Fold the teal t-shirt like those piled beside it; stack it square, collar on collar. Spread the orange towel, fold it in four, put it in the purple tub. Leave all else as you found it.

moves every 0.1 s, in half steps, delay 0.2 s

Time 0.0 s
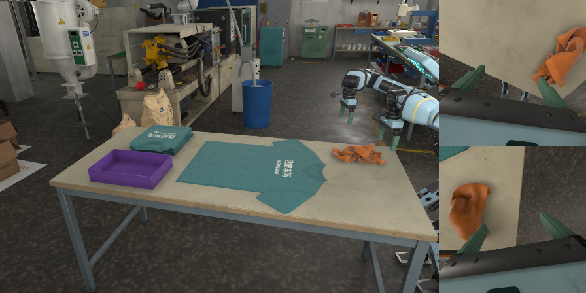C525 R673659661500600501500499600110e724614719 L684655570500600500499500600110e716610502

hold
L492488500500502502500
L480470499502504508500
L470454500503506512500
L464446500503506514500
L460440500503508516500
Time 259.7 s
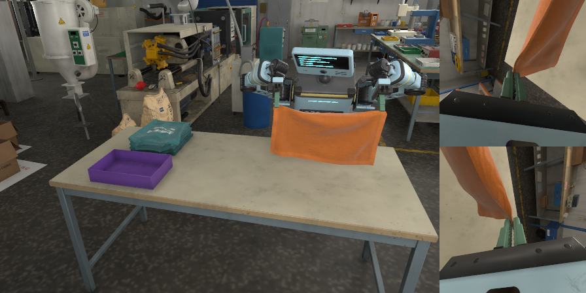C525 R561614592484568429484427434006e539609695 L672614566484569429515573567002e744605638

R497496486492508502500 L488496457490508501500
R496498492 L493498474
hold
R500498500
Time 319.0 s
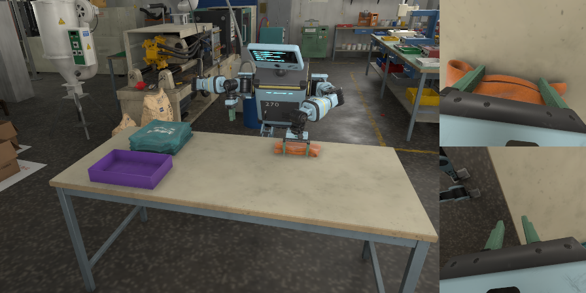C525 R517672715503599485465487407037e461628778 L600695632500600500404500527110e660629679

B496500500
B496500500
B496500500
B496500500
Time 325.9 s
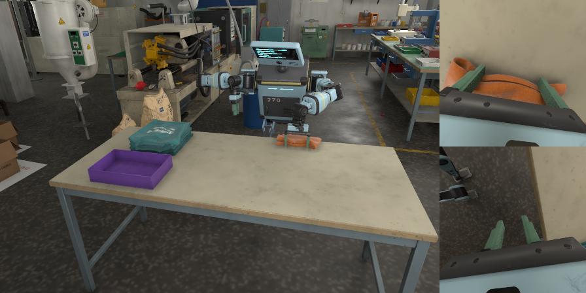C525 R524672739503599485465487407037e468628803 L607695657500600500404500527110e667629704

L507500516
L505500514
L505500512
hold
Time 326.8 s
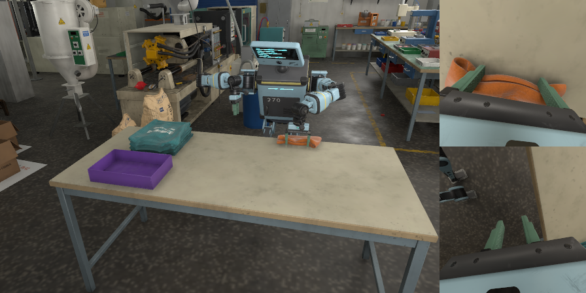C525 R524672740503599485465487407037e468628803 L609695661500600500404500527110e671628704

hold
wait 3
R519498489496500502507 L495490484
R537494478492500504511 L490478469500502500500
R545494474492498504500 L495464478498508502500
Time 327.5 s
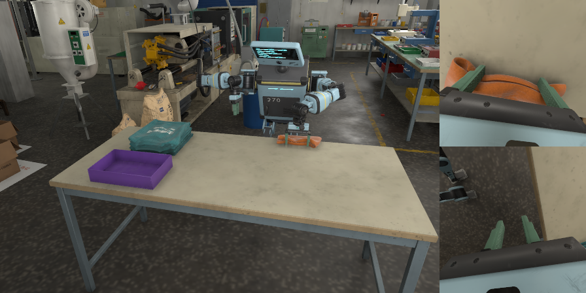C525 R524672739503599484464487408037e469628801 L609695661500600500404500527110e670628704

R547494474492498504504 L504452492494514502500
R549492475490498503500 L514436503492518502500e526462505
R551492475488496503504 L518432507490518501500e534456508
R549494477490496503500 L520446507490520501500e536464508
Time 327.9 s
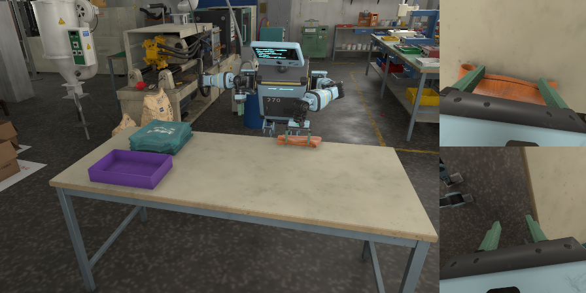C525 R534671734500598478466479408052e473626790 L608686657499600497406500534110e671623704

R545498480492496502500 L520464509490524499497
R539500480492498502500 L523476511488526497500
R535500482492498504505 L525482513488528497500
R533500484492498504500e520490469 L527484517488530497500
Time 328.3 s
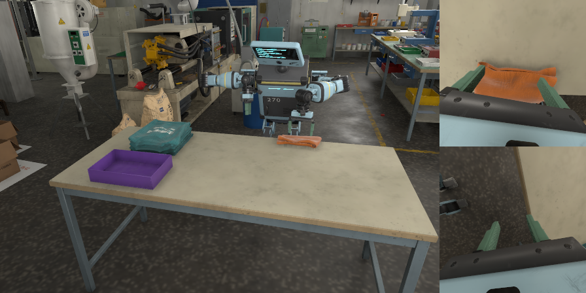C525 R544670729499596471469472409056e478624780 L613675659498599489413503549107e680617706

R531500484492498502500e524488471 L529486518486532497495
R531500486492498502500 L531488520486532497500
R529502485492498504504 L533490524486532495500
R529502487492498504500 L533490524486532495500
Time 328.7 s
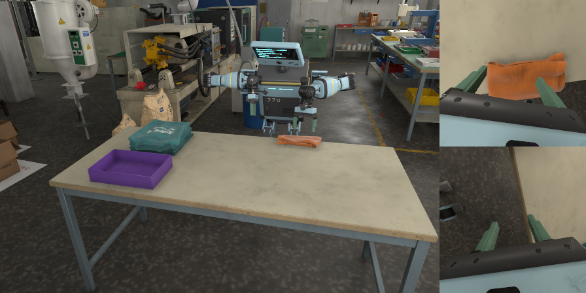C525 R552670725497594465471466411061e482622773 L619671662496598480427511567102e690615709

R529502487494498502503 L533490526486534497495
R529502485494498502500 L533492526486534497500e555494523
R529502485492498504500 L531494526486532495500
R531502484492498504500 L529494528486532495500
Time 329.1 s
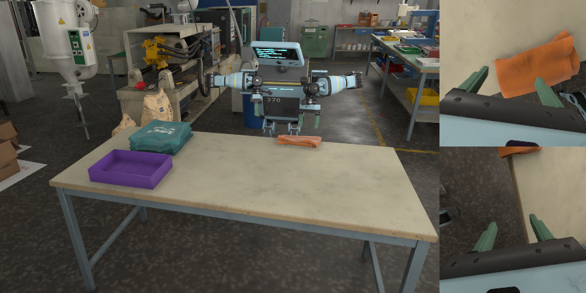C525 R558671722496592460473460412068e487621767 L626669668493595471446521582097e703614713

R535504484492498504505 L527496527486532497496
R539504482492500504500 L525498525486530495500
R541504478492500502503 L523500525486530493500
R543506476490498501500e542492468 L519504525484528493500
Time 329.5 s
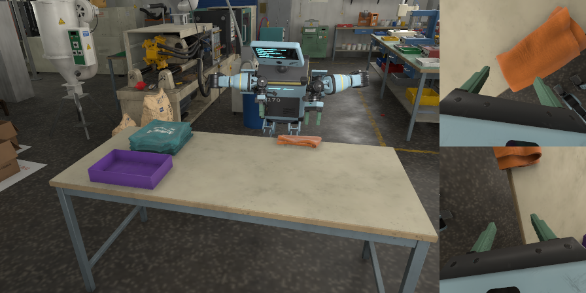C525 R566671718493588454476453415073e494621760 L633668675487592462471533590093e713615718

R545508476488500503500e544494466 L519510523482526493496
R549510475488500503500e554500463 L519514523482524491500
R551514473490500503505 L517518523484524491500
R551516473490500501500 L515522523484524491500
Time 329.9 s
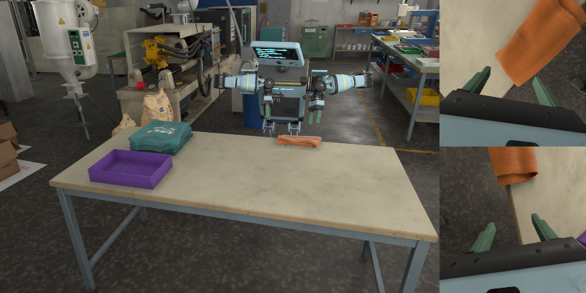C525 R575673713492585447477447418076e504620752 L636670679484588455490544589089e720618723

R549518473490500501500 L513524521484522493497
R547516472490500503500 L511524521484522493500
R547516474492500504504 L511524521486520493500
R547514476492500502500 L511524519488518493500
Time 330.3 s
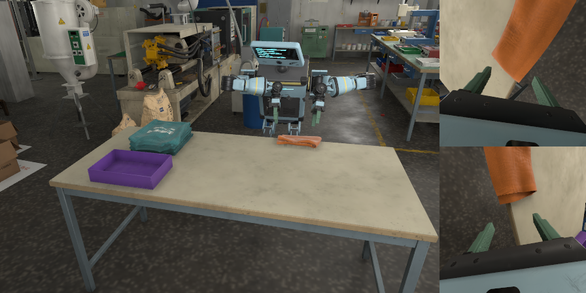C525 R586676707490580441478441423081e516622746 L639674684480583447508555583086e726622726

R541512478492500502500 L509522516490516495500e517512515
R525508487 L505512510492510498500e509502511
Le504500504
L498500500
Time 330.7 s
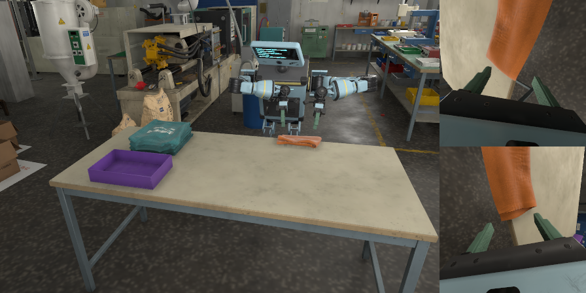C525 R595679702489576437479436426085e526624742 L641679688477579443521561576086e730624729

hold
hold
hold
R502514492498500500500 L504514492498500500500
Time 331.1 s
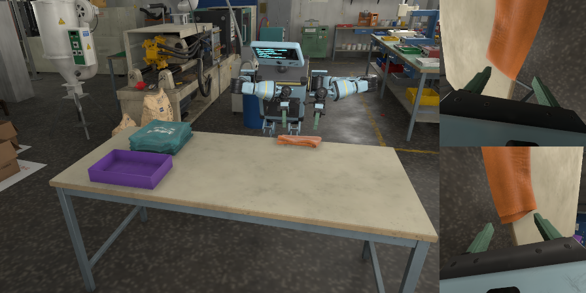C525 R596679702489576436479436426085e526624742 L641679688477578443521562576086e730624729

R505528486496498502500e508510496 L509528484494500502500
R503536480496498502500e508514496 L509538478492500504500
R503536476494500502500e510518495 L505538476492500504497
R501538474 L499538474494500502500
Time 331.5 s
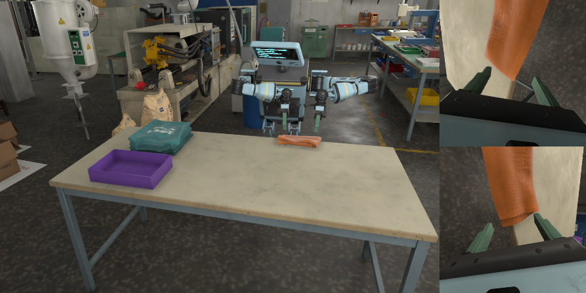C525 R596684699489575435480434428085e527627741 L643684685476576440521565573086e730627729

R497538472498500500500 L495538474496500502500
R495528472 L489528473
R493526476498500500500 L489526477
R497516484 L493516486
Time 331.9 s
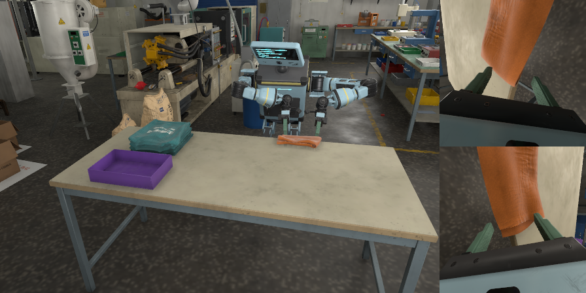C525 R596692694488573433480432429085e528631740 L642692680475574437520568571083e729631727

hold
hold
hold
R500500500500500500486 L500498500498500500488
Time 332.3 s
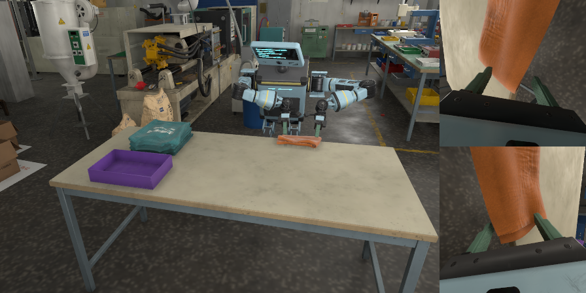C525 R596694691488573432480432430085e528633740 L641694678475574437520568571083e727632726

hold
hold
hold
R500500502500500500487 L500502500502500500487
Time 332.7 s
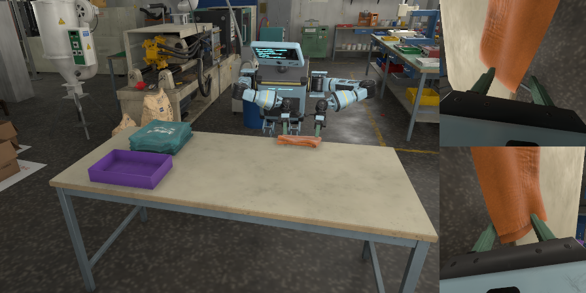C525 R596694691488573432480432430071e528633740 L641694678475573436520568570071e727632726

hold
hold
hold
R500500498500500500488 L500500500500500500488
hold
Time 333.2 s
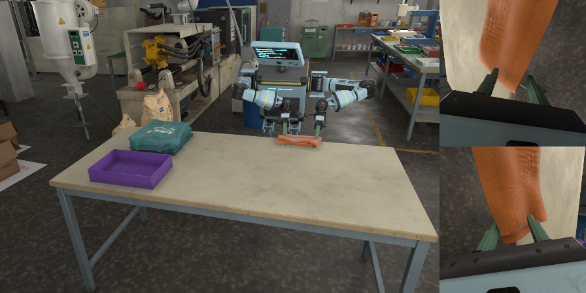C525 R596694692488573432480432430058e528633740 L641694678475574437520568571058e727632726

R500500500
R500500502500500500490 L500500500498500500490
hold
R500500500500500500497 L500500500500500500497
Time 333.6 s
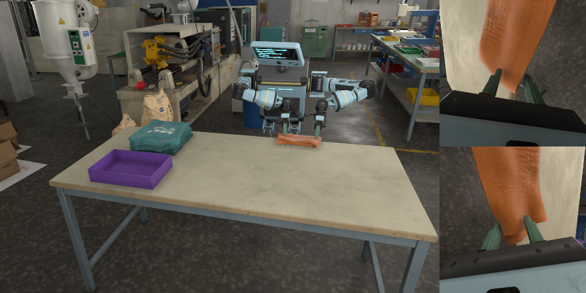C525 R596694692488573432480432430036e528633740 L641694678475573437520568571036e727632726

hold
hold
R500500500500500500492 L500500500500500500492
hold
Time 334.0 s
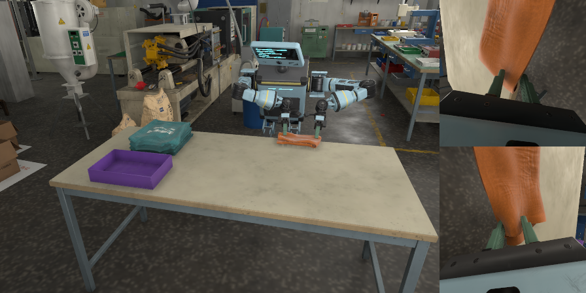C525 R596694692488573432480432430033e528633740 L641694678475573437520568570033e727632726

hold
hold
R498502498502500500490 L500500500500500500490
hold
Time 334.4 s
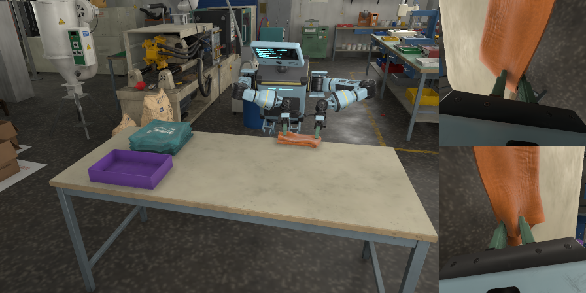C525 R596694692488573432480432430026e528633740 L641694678475573437520568570025e727632726

hold
R500504500500500500500
R500504500500500500492 L500502502502500498492
R500504500500500500492 L500502502502500498492
R498504502502500500494 L500502500500500500500
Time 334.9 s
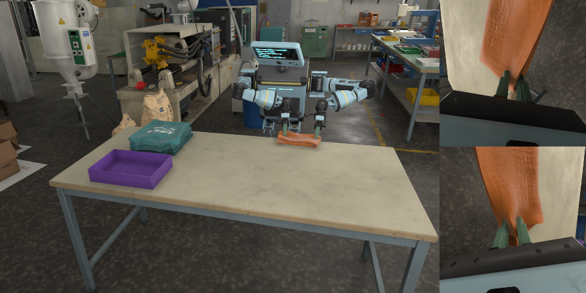C525 R596694691488573432480431430013e528633740 L641694678475573437520568570009e727632726

R498504502502500500494 L500502500
R500504500502500500494
R500506500502500500495
R500506502502500500495
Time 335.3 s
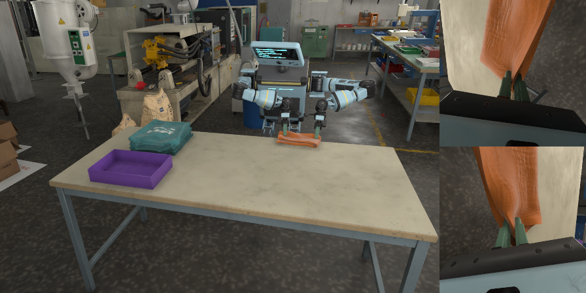C525 R596693691488572432481431430010e528633740 L641694678475573436520568570008e727632726

R500506502502500500495
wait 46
R500504504502500498510 L500502502500500500509
R500504506502500500528 L502502504498500500530
R500504504500502500500 L502502504498500502500
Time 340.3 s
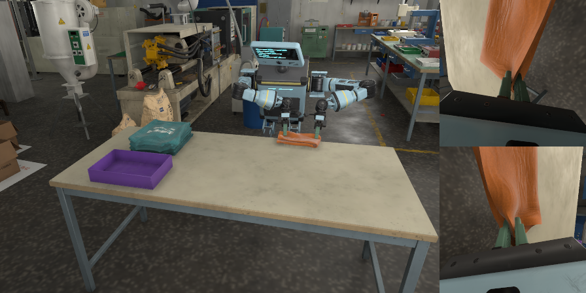C525 R596694692489572432481431430020e528633740 L641694678475573436520568570013e727632726

R500502504498502500521 L500500504498500502529
R502502504496500500500 L500498504496500502500
R502500504496500502516 L500498502494500502516
R502502504496500502500 L502500502494500502500
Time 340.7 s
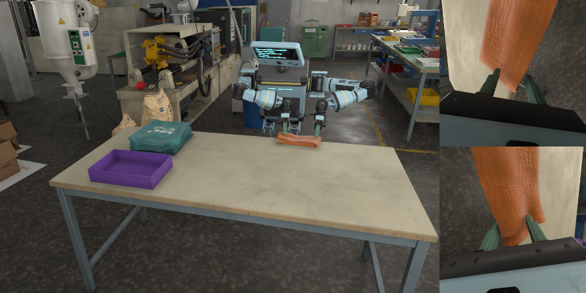C525 R596694693488571431480430431055e528633740 L641694679474571435519570569056e728633726

R502502504496500502512 L502502502496500502512
R500504502496500502500 L500504502496500502500
R500504502494500502510 L500504502494500502510
R500506502494500502500 L502506502494500502500
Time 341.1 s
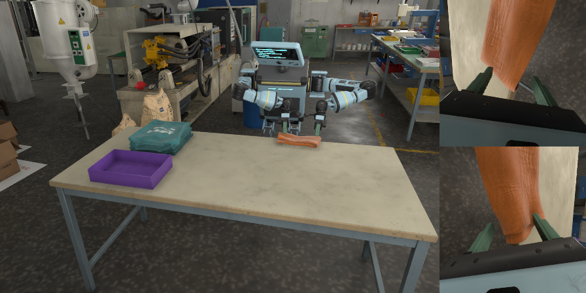C525 R596695693487568428481427434087e530634740 L641694679473568432518573565087e729634727

R500506502496500502509 L502506502496500500509
R500506500496500500500 L500506502496500500500
R500504500496500500500 L498504502496500502500
hold
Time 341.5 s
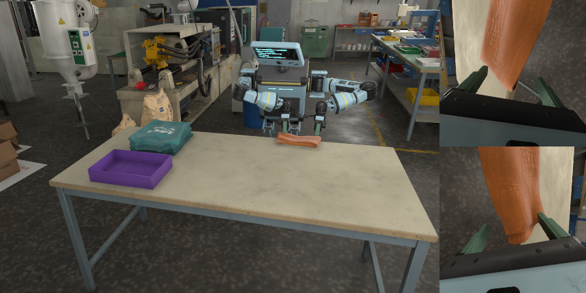C525 R596696694486566426482425437099e530635739 L642695680473565429518576563099e729636727

hold
hold
R502504500496500502497 L500502498498500500497
R502506502492500504500 L500504498
R502506502490500503500e514498497 L500504500498500500497
